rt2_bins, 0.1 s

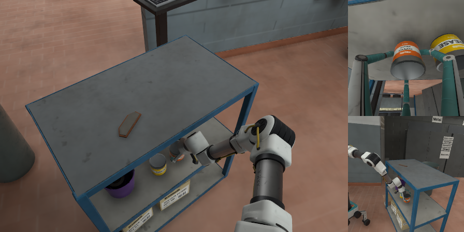R 383 -781 681, 39 -32 -86, 88 41 24, 77, tips 0 -44 198, 45 25 200, -34 21 199. Base. Camera 160 -110 1774, 22 -61 -76, -94 -34 0

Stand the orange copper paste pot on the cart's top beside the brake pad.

0 119 139 133 125 124 138 164 128 128 128 128 128 128 128 128 128 128 128 128
